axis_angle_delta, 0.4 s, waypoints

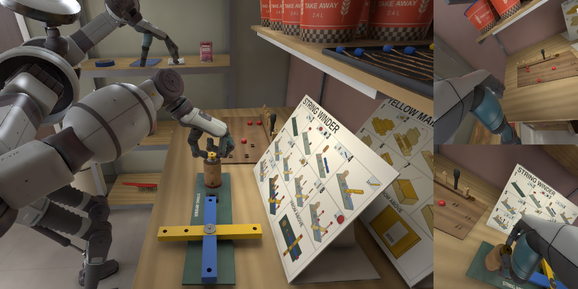R 521 -514 1003, 1 1 -100, 87 -50 0, 12, tips 24 35 133, 26 78 135, 9 56 78. L 508 15 1204, 0 0 -100, -100 0 0, 119, tips 21 14 152, 30 -130 154, 6 -130 154. Camera 270 -1134 1406, 35 81 -47, 91 -41 -2

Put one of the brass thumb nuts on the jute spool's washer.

right position: -0.1 0.0 0.1; rotation: -0.01 0.02 -1.00 32.6; gripper: 0.0; thumb: 0.1 0.6 -0.2; index: 0.1 -0.6 -0.2; middle: 0.0 0.0 0.0
left position: 0.1 0.0 0.0
